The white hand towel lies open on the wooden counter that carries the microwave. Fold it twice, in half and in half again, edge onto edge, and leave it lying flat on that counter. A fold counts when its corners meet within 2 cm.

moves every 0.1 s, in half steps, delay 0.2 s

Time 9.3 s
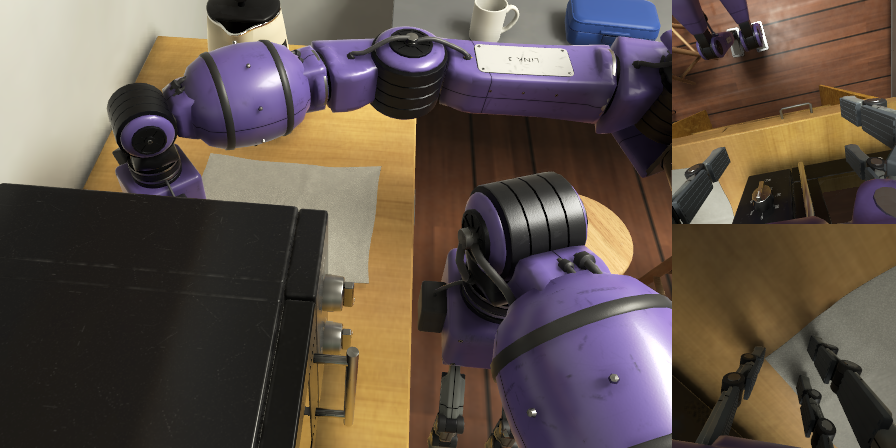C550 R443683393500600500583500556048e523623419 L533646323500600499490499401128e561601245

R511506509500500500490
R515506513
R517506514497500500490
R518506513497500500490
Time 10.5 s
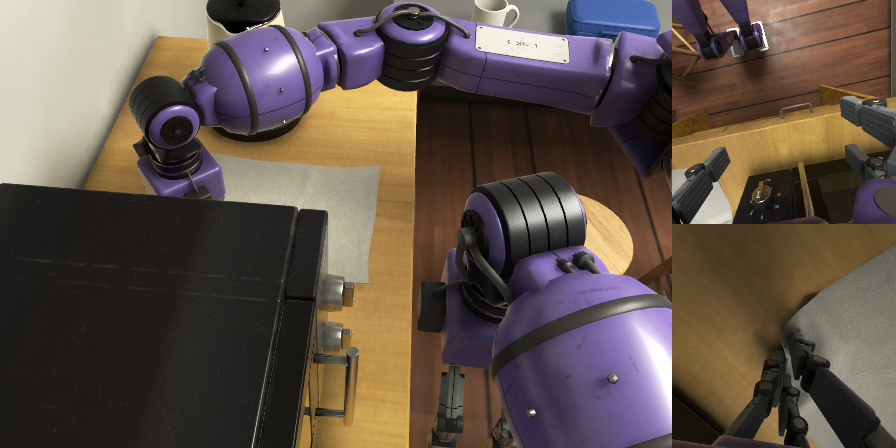C550 R449683397500600500583500556003e525623434 L533646323500600499490499401128e561601245

hold
hold
R509484505500502500500
R519468511500504500500
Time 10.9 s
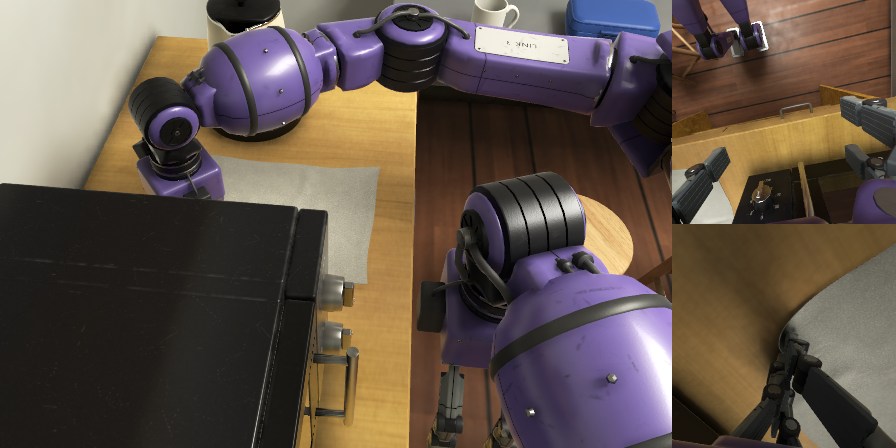C550 R449683397500600500583500556000e525623434 L533646323500600499490499401128e561601245

R537456521500508500500e519470558
R555456528500510500500e526464574
R565464534500512500500
R571472536498514499500
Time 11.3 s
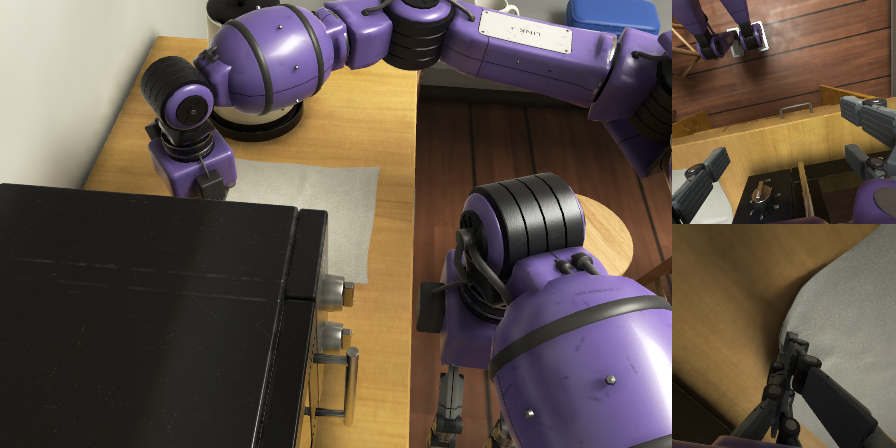C550 R457675401500600500586500552000e529617446 L533646323500600500490500401128e561601245

R574486539500516497500
R574492539500518497500
R577496533500522497500
R576496524498526499500e543488557
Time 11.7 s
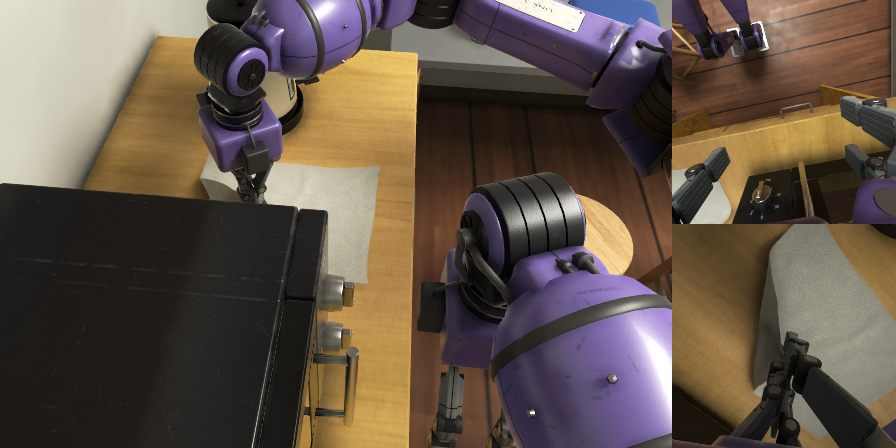C550 R473671409499600500591501541000e538614463 L533646323500600500490500401128e561601245

R566496508498532499500e533488541
R554496495500536497500e522488524
R544496485500538497500
R538496480500538497500
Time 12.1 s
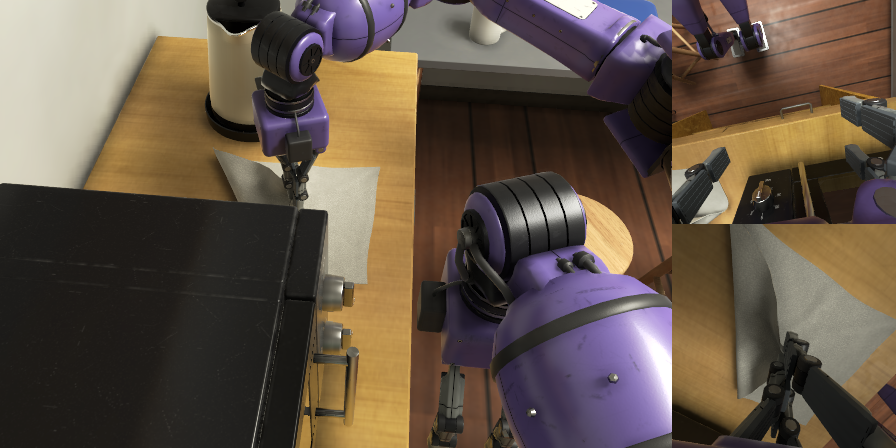C550 R488670412499600500598501519000e546612473 L533646323500600499490499401128e561601245

R535500477500536497500
R532502474498536499500
R529504472498538499500
R530504470500538500500
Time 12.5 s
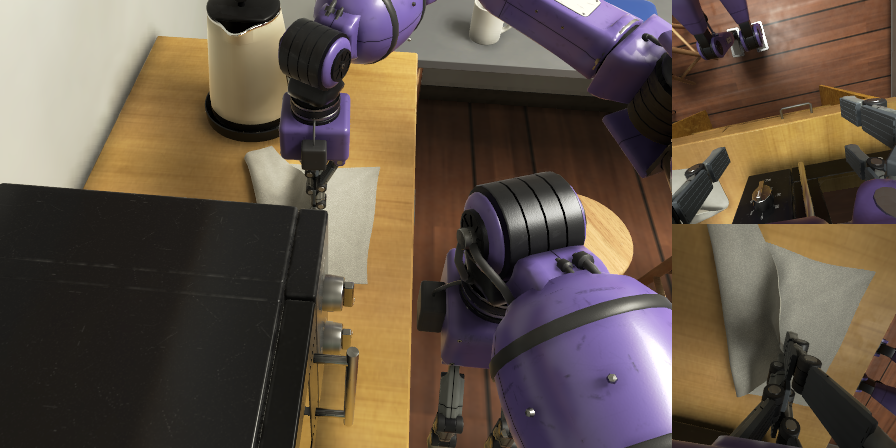C550 R496670407499600500600501490000e547611474 L533646323500600499490499401128e561601245

R528506469500536500500
R525508467498536499500e493490489
R524512465498536499500e490494487
R522514464501536498500e486500483
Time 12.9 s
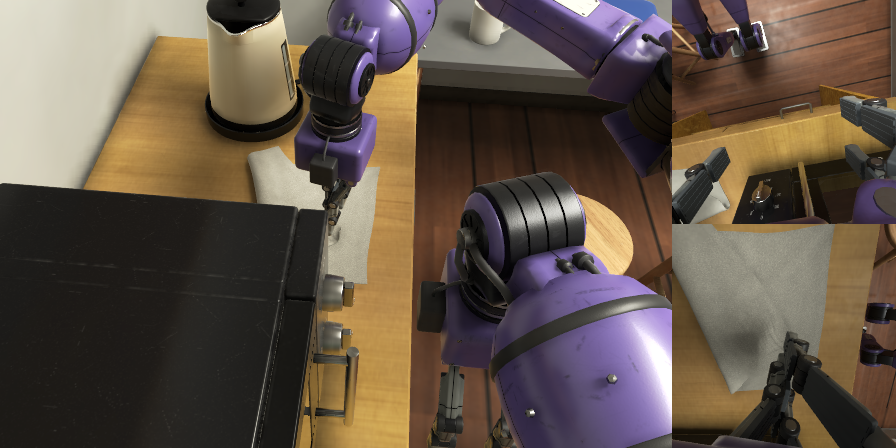C550 R502671400499600500593500462000e546610472 L533646323500600499490499401128e561601245

R520516464501536498500e482502477
R515514466500534500500
R512510473498526499500
R507506482498516499500
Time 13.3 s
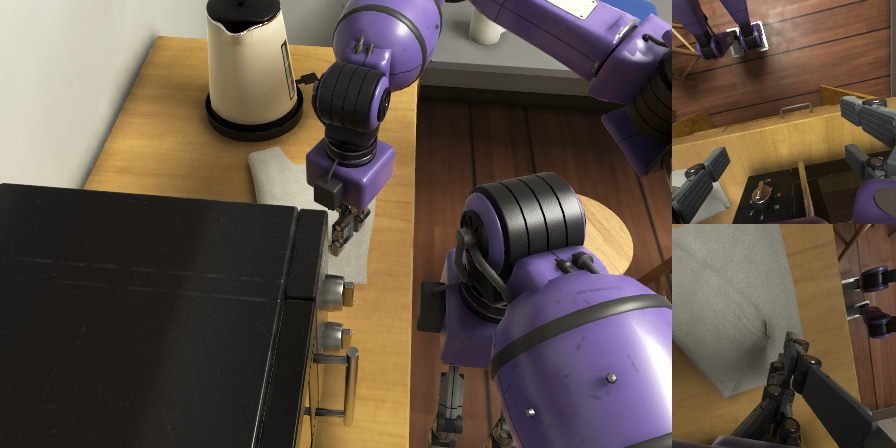C550 R506674392500600501579500439000e542610468 L533646323500600499490499401128e561601245

R502504491500508500500
hold
R500500500
hold
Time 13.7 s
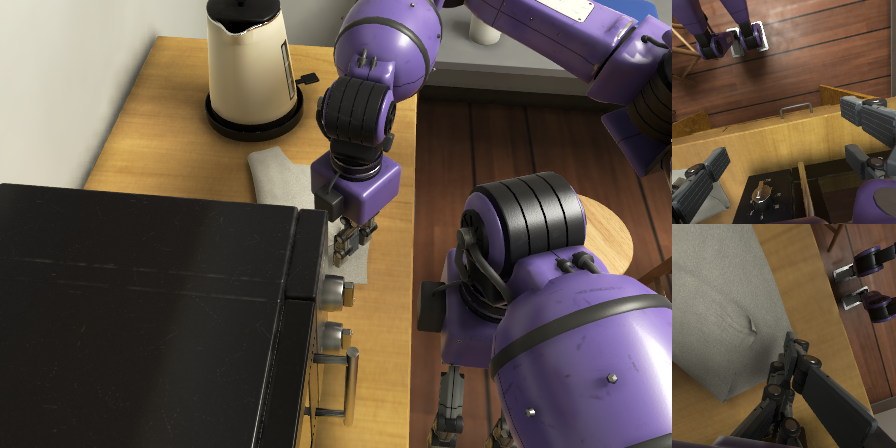C550 R507675389500600500574500433000e541610466 L533646323500600499490499401128e561601245

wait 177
R500500500500502500540
R499498502500510500540
R499496504500520500540
R496492507500534500540
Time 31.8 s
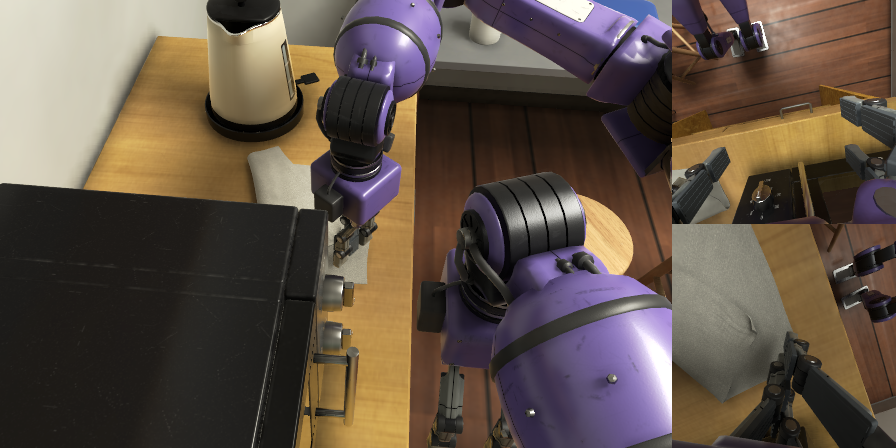C550 R507675389500600500572500430000e541610466 L533646323500600499490499401128e561601245

R494490510500546500540
R493488512500554500540e509484508
R494488513500558500526
R494486513500560500500
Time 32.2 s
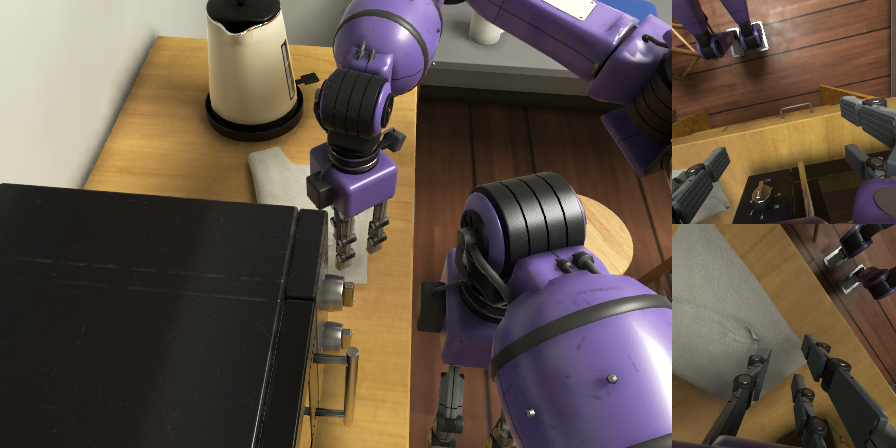C550 R506673392500600500545500411054e542608467 L533646323500600499490499401128e561601245

R491488514500558500500
R491490514500558500500
R493494512501558498500
R494494510501558498500e504488501
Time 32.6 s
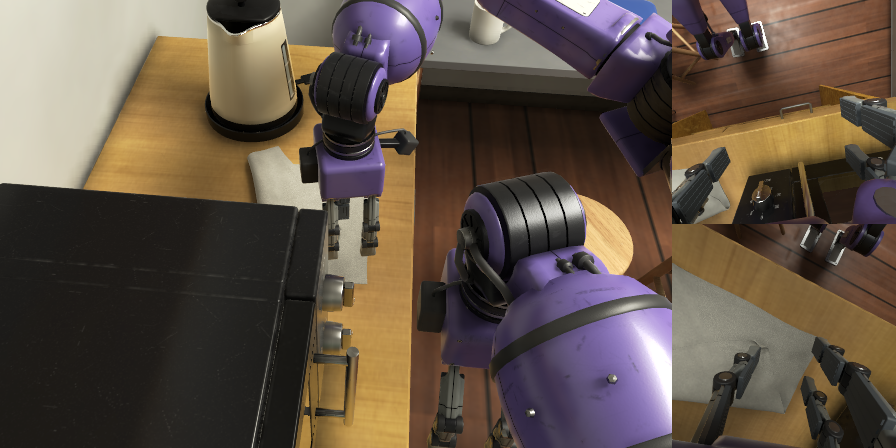C550 R504670395500600500501500400060e544606469 L533646323500600499490499401128e561601245

R494496510503560500500e506484502
R493496512503560500500
R493498512503558497500
R494500510503558497500
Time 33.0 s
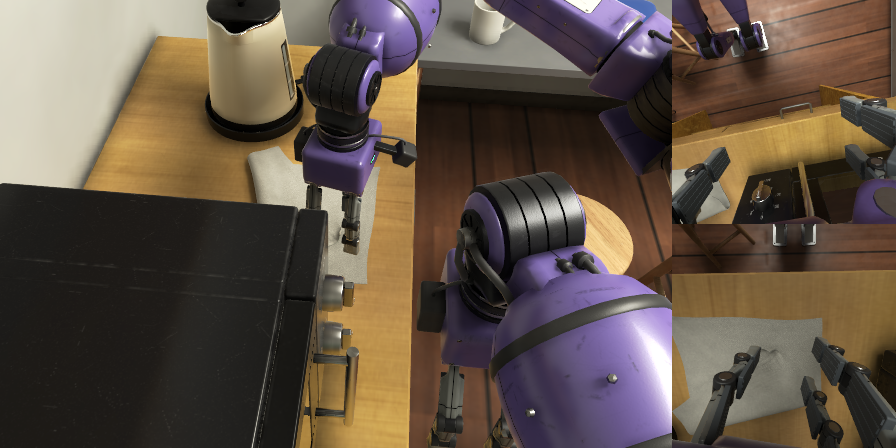C550 R503669397501600501456502410060e545604469 L533646323500600500490499401128e561601245

R492500509503558497500
R492500509503558497500
R494502510503558497500e503492500
R494504510503560497500e504490501
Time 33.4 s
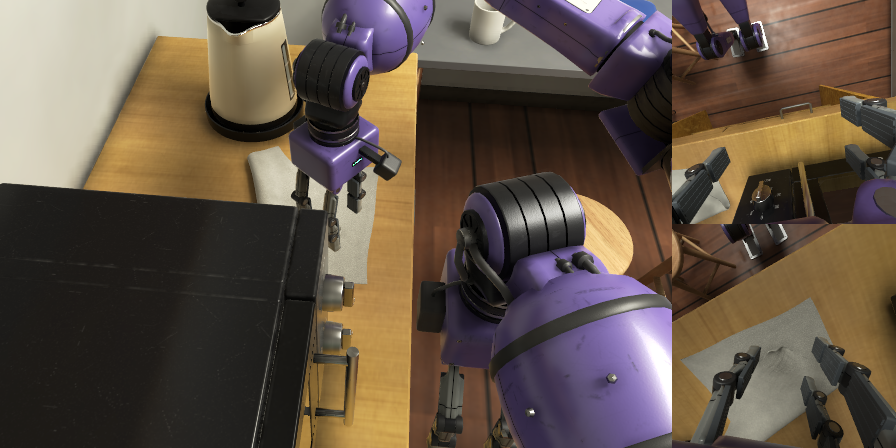C550 R501669399504600502422505438060e545604469 L533646323500600499490499401128e561601245

R492502509503558497500
R494502508503554497500
R494504508503550497500
R495502506501540498500
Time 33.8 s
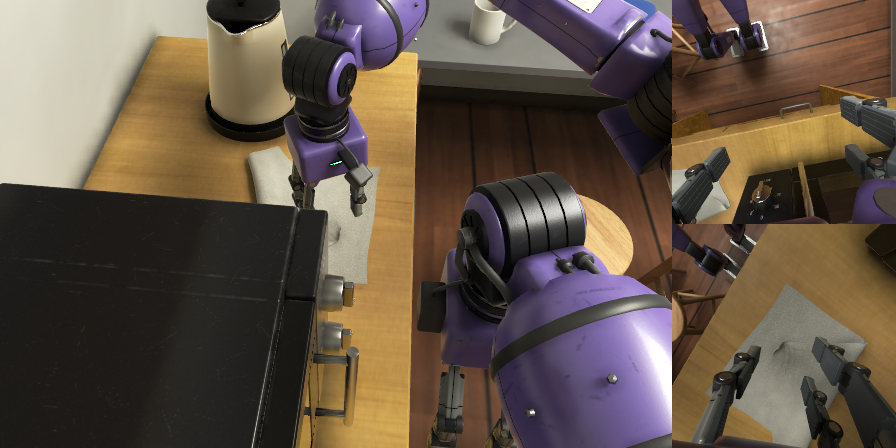C550 R500670401508600501403508478060e545603468 L533646323500600499490499401128e561601245

R496502505501526498500
R500500503500512500500
R500500500500504500500
R500500500
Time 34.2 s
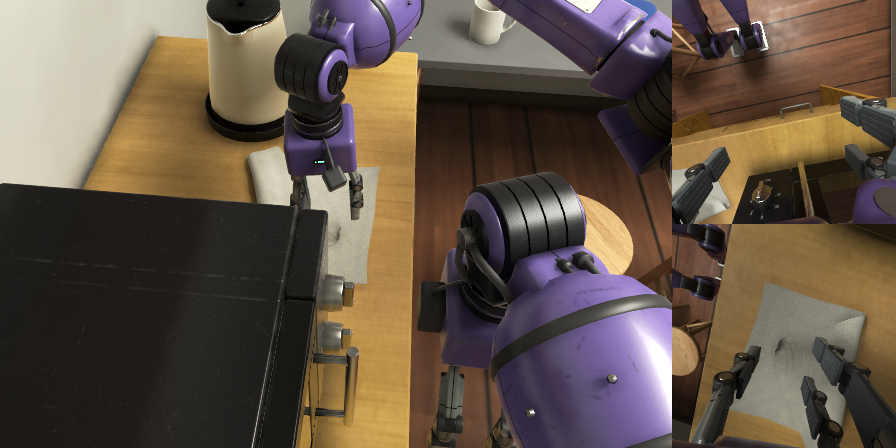C550 R499670402509600500400509500060e545603469 L533646323500600499490499401128e561601245

hold
R500502500
R500516500
R500532500
R500540500e496510499
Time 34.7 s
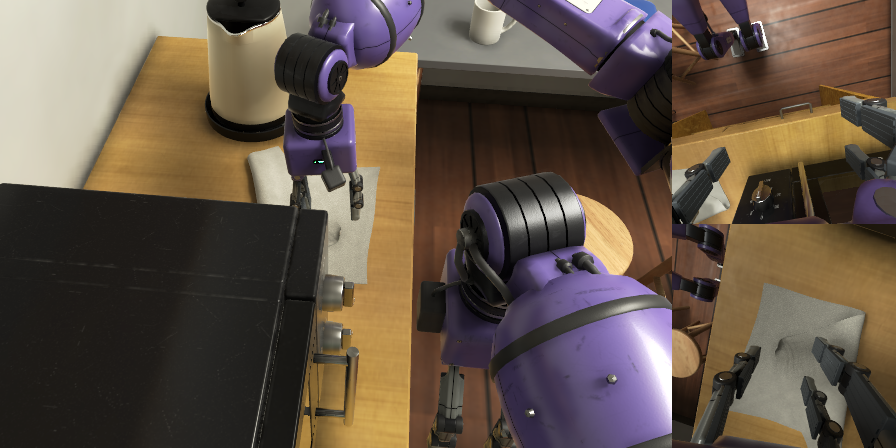C550 R499671402509600500400509500060e545604469 L533646323500600499490499401128e561601245

R500540500
R502536501
R502530501
R500516500
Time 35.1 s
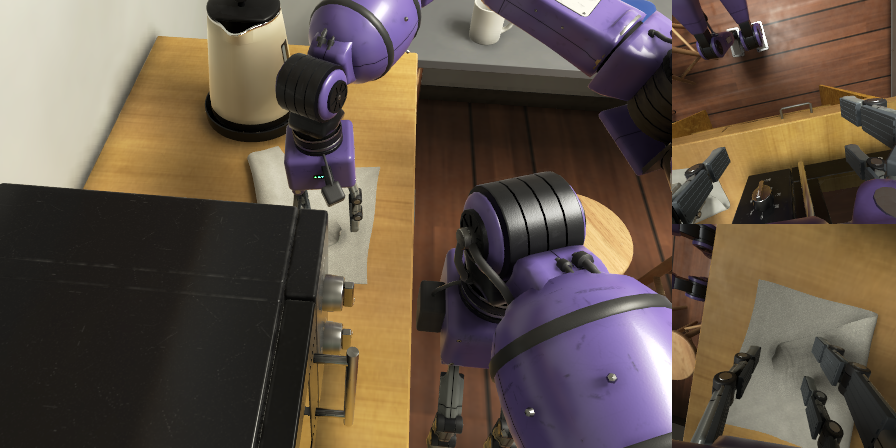C550 R499680402509600500400509500060e544607469 L533646323500600500490499401128e561601245

hold
hold
hold
R496506499501500498460
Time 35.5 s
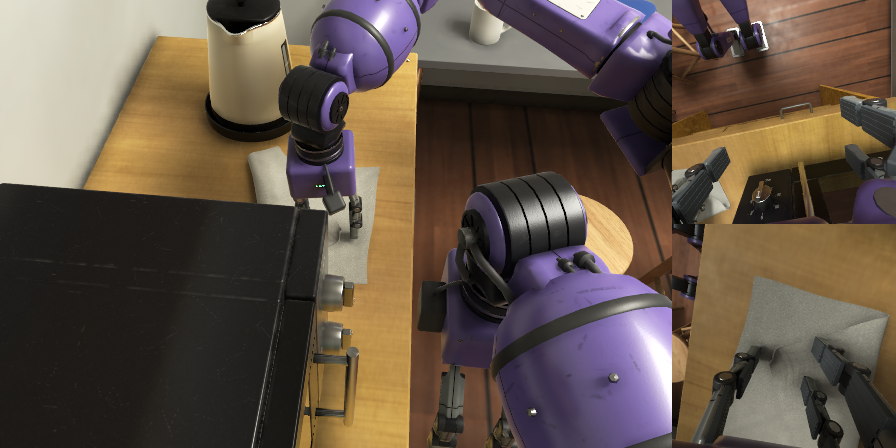C550 R499682403508600500400508500060e544607469 L533646323500600499490499401128e561601245

R493506499501500498460
R486506498500498497460
R480506499498498499460
R479508500501500498460
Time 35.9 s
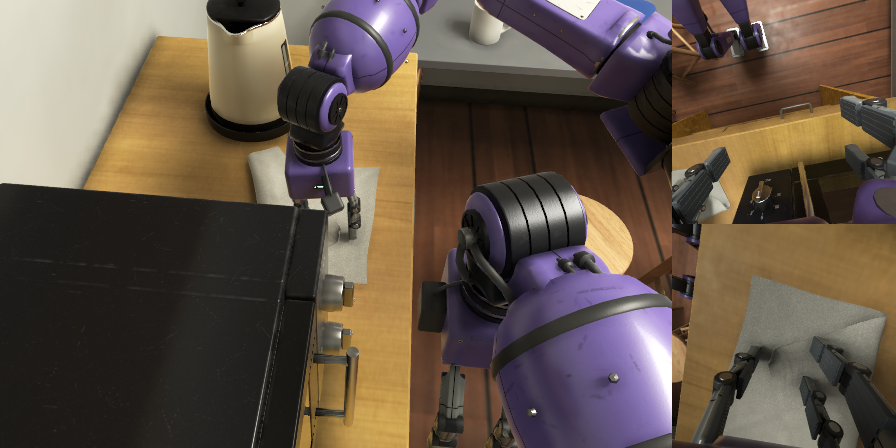C550 R498682403508600500400508500054e543607468 L533646323500600499490499401128e561601245

R480508502501500498490
R482504500500500500495
R482504500500500500500
R484504500
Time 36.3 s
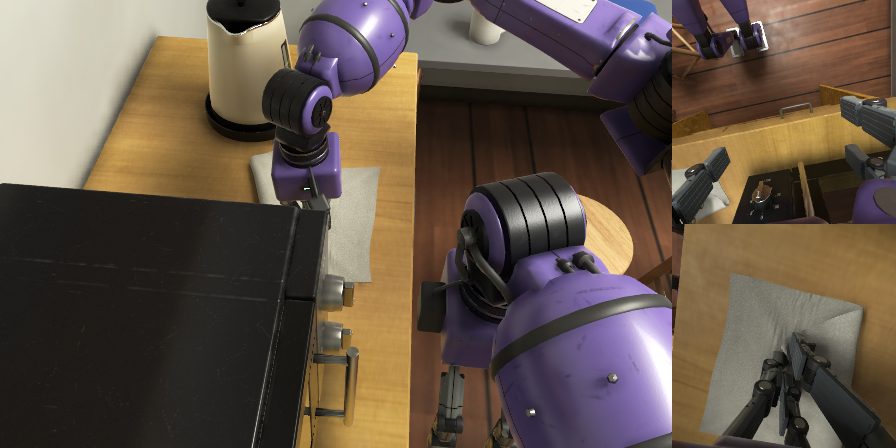C550 R493683403509600500400509500004e541609466 L533646323500600499490499401128e561601245

R489506501500500500492
R496506502500500500495
R500502500
hold
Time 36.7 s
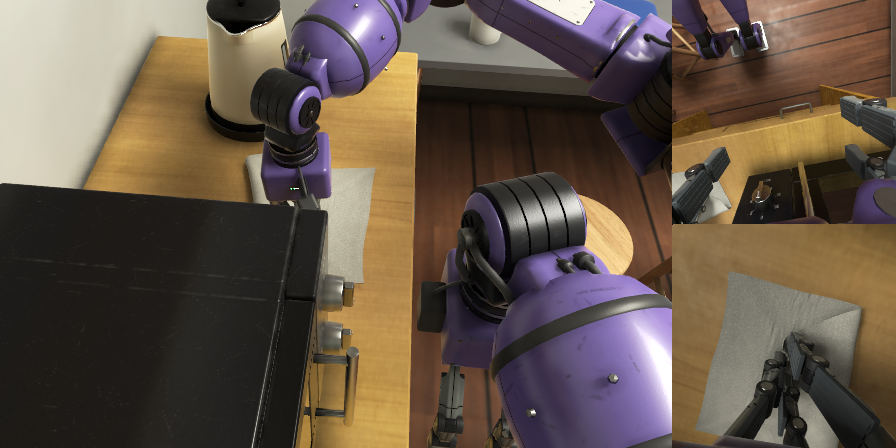C550 R490683403509600500400509500000e540609465 L533646323500600499490499401128e561601245

hold
hold
hold
hold
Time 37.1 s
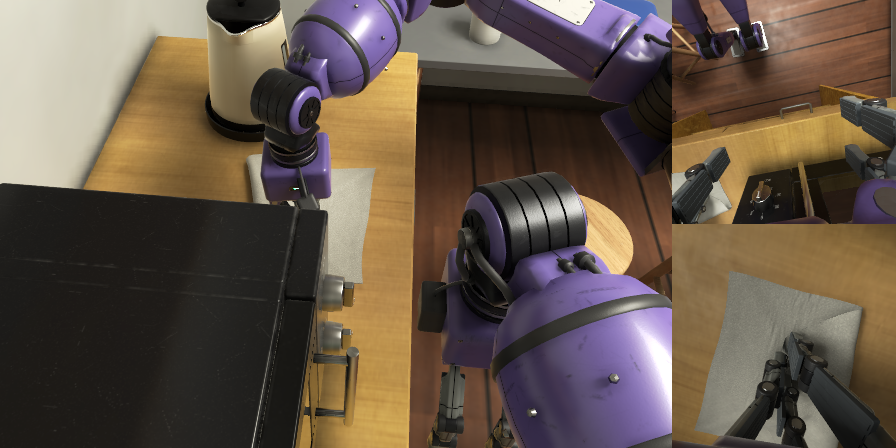C550 R490683402509600500400509500000e540609465 L533646323500600499490499401128e561601245

R505488497501502498500
R511474493500506497500
R514462486498512499500e507476501
R518458481497516500500
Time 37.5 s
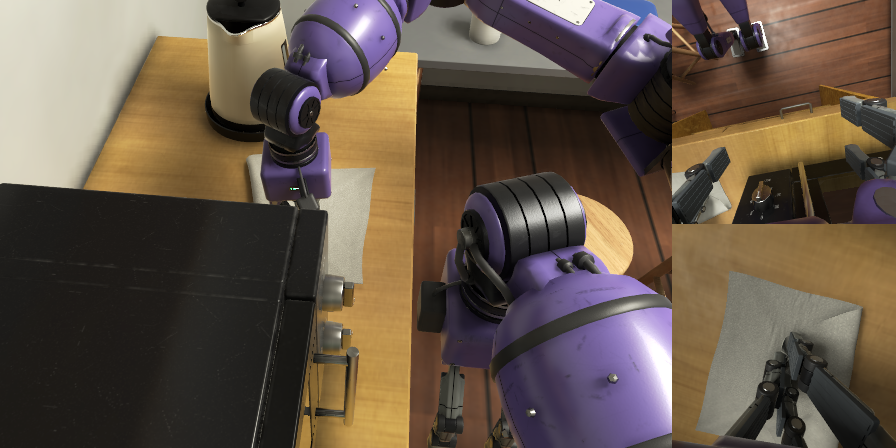C550 R491681402509600500400509501000e541608465 L533646323500600499490499401128e561601245

R518468476497524500500
R519482471497530500500
R520498470497530500500
R517508473497528500500
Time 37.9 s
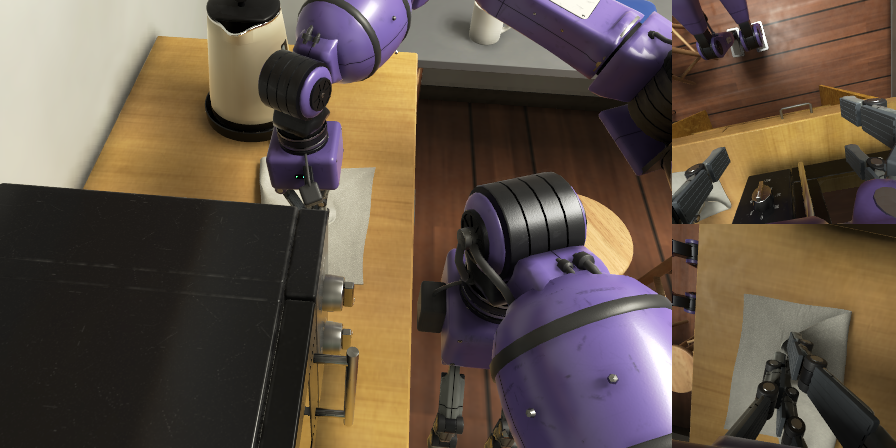C550 R495674397509600497402509517000e542604465 L533646323500600499490499401128e561601245

R514512480497522500500
R510510488499516502500
R505506494
hold
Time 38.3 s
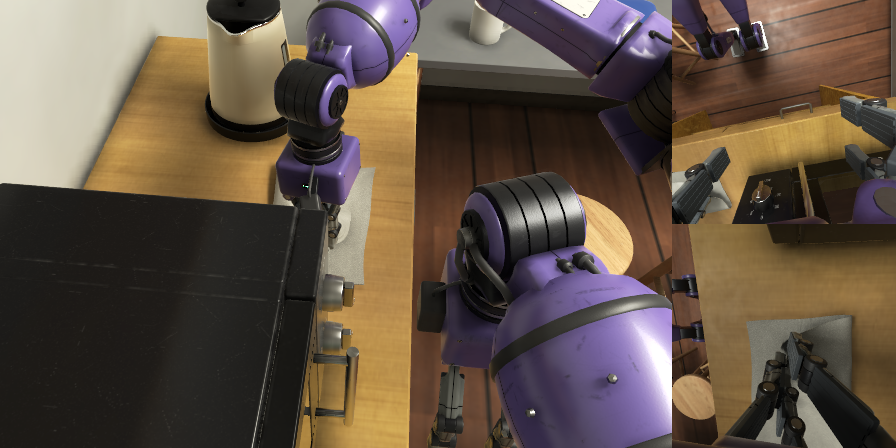C550 R499675392507600494407509535000e542604465 L533646323500600499490499401128e561601245

hold
hold
hold
hold
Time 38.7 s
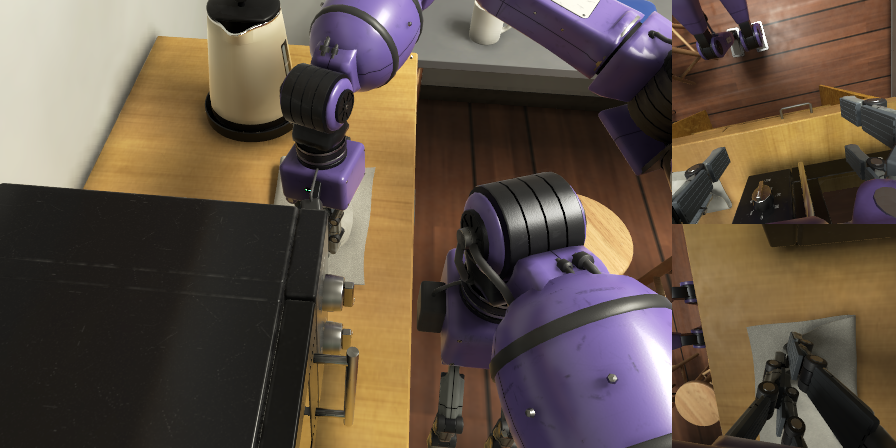C550 R499676392507600493407509537000e542604465 L533646323500600499490499401128e561601245

hold
hold
hold
hold
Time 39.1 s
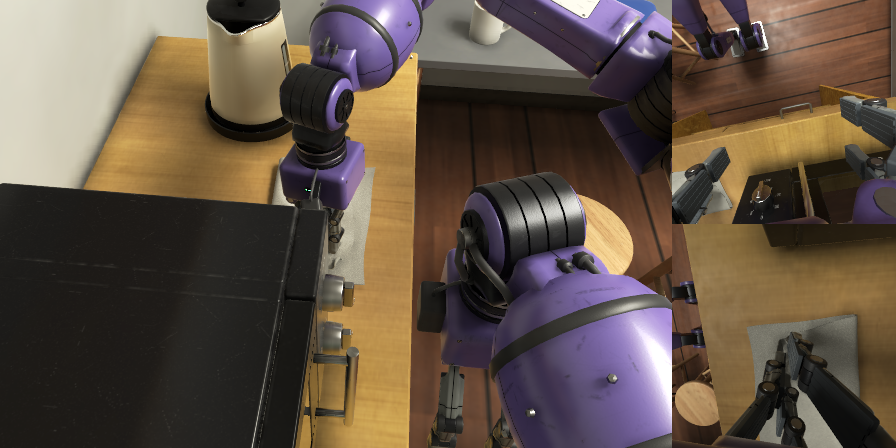C550 R499676392507600493407509537000e542604465 L533646323500600499490499401128e561601245

R503498490497504500500e505468491
R504498483496506502500e508442481
R505496478496506502500e507448480
R505498478496504499500e501470483
R502500488e501484490
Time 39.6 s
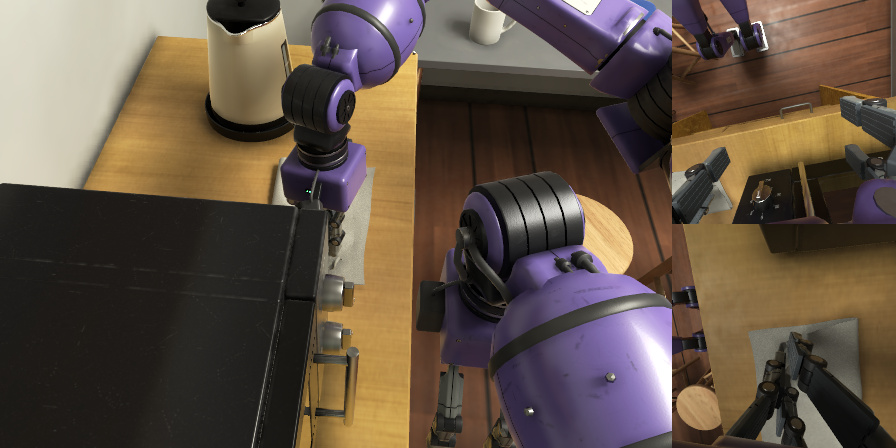C550 R500676389506599491408509539000e543595462 L533646323500600499490499401128e561601245

hold
R500500500
hold
R500500500500500500540
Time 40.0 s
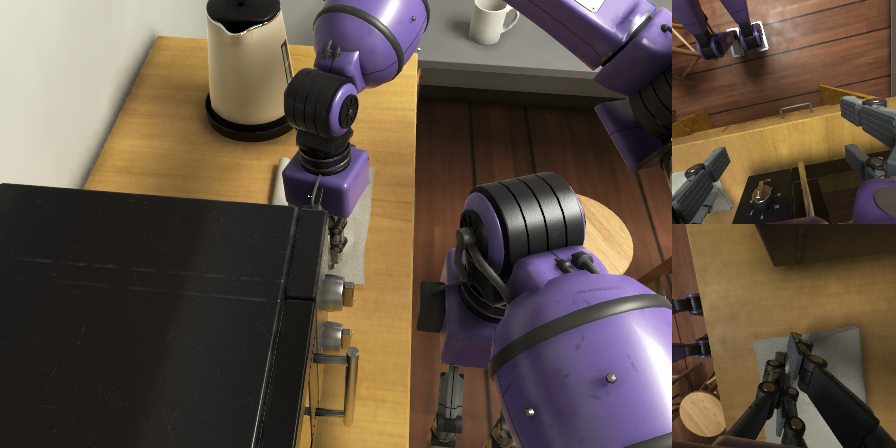C550 R500675387506599490409510540000e543593460 L533646323500600499490499401128e561601245

R500500500500500500540
R500500500500500500540
R500500500500500500540
R500500500500500500540
R500500500500500500531
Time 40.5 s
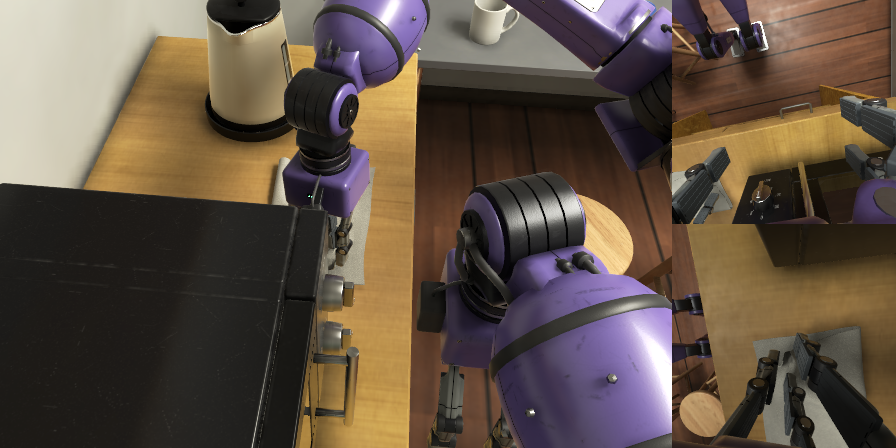C550 R500675387506599490409510540033e543593460 L533646323500600499490499401128e561601245

hold
hold
hold
R499496502503496503500
R500490503505490504500
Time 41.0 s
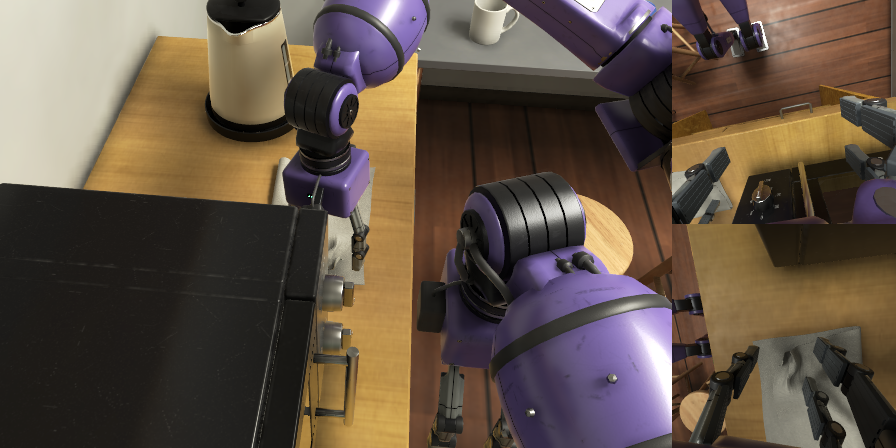C550 R500675387506599490409510540064e543593460 L533646323500600499490499401128e561601245

R499482504508484506500
R499478507512480507500
R499482504512482507500
R500488503509488505500
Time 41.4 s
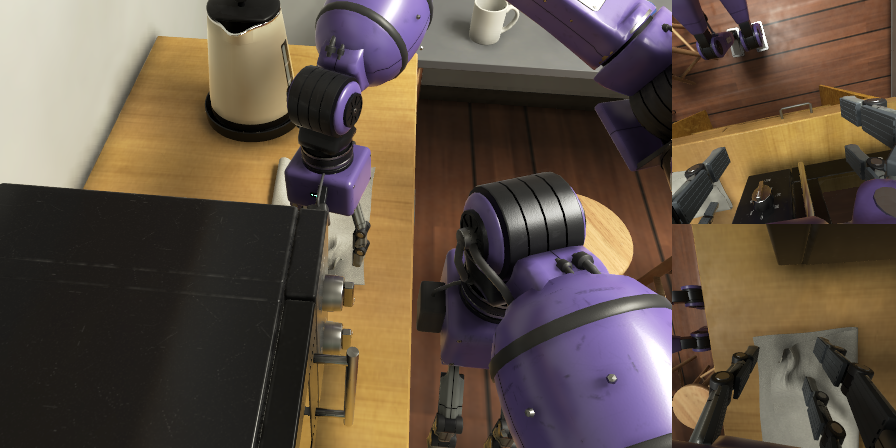C550 R500673388503600495405505532064e543591459 L533646323500600499490499401128e561601245

R500494503503494503500
hold
hold
hold
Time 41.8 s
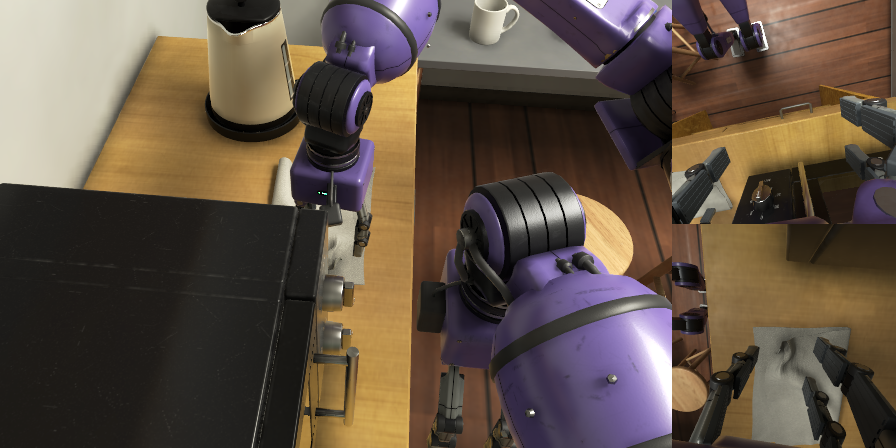C550 R500670388500600500403500524063e543590458 L533646323500600499490499401128e561601245

hold
Re506474487
R500500500e511454475
Re514446470
Re515446466
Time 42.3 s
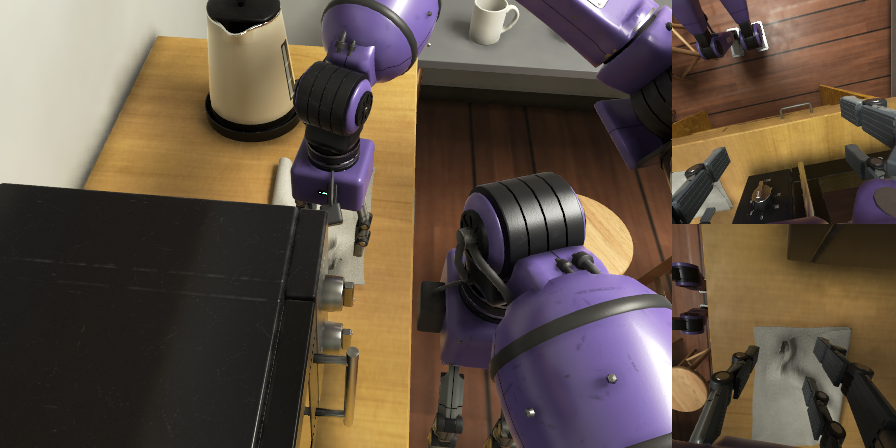C550 R500671389500600500403500525064e545584456 L533646323500600499490499401128e561601245

Re515450463
Re515454463
Re515454460
Re512468471
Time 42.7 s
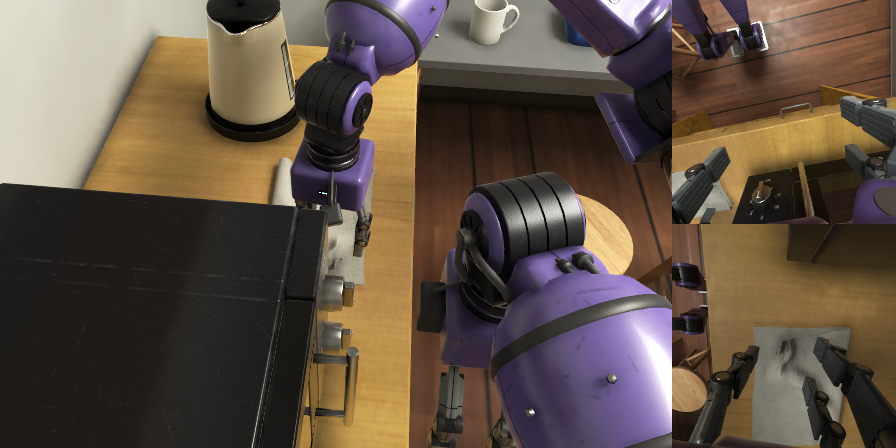C550 R500671389500600500403500524064e548573448 L533646323500600499490499401128e561601245

hold
hold
hold
R500500500
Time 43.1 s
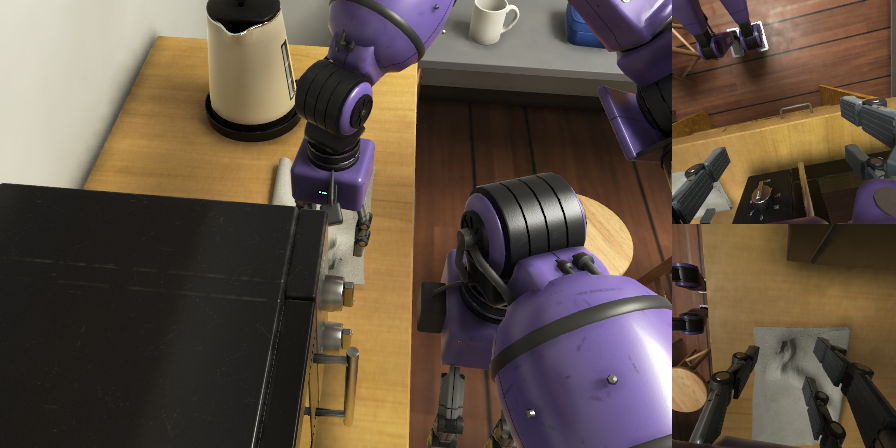C550 R500670388500600500403500524064e549569444 L533646323500600499490499401128e561601245

R500500500500500500463
R495508503500504500500e493510505
R488516511500510500500e487524515
R483526514500516500500e482534519
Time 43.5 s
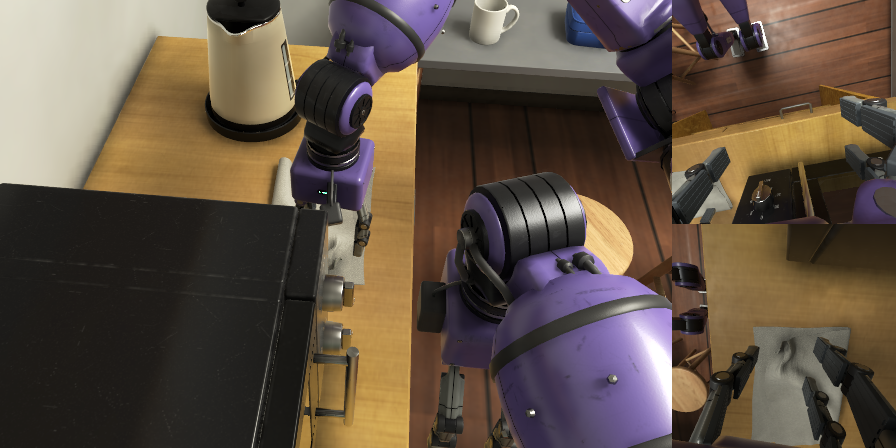C550 R499671389500600500403500526064e549570445 L533646323500600500490500401128e561601245

R479534516500520500500e480538517
R487534510500514500500e483536517
R497532503e486534517
R504528498e490526512
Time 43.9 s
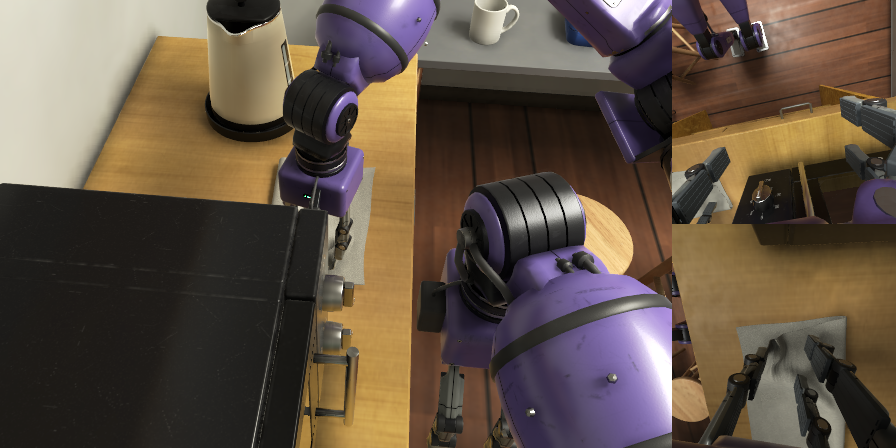C550 R496678392501600500407501537026e545578449 L533646323500600499490499401128e561601245

R507524498
R504514498
hold
R502504501
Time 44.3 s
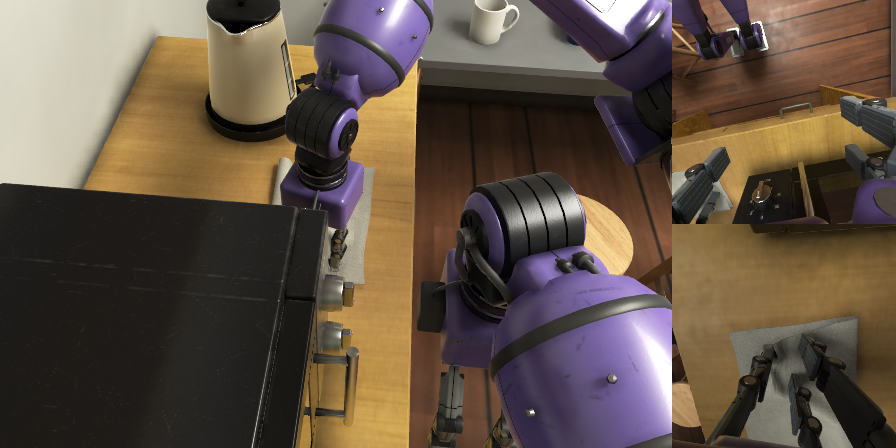C550 R497682391500600500407500537026e543582450 L533646323500600499490499401128e561601245

hold
R500504500500500500540
R503504500500500500540
R507504498500500500540
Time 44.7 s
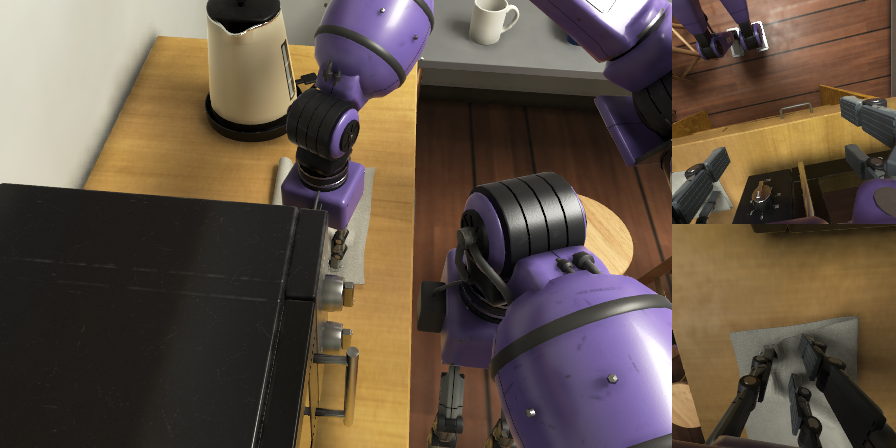C550 R497682391500600500407500537026e543582450 L533646323500600499490499401128e561601245

R514504496500500500540
R518504494500500500540
R522506492501500498540
R522508492501500498540
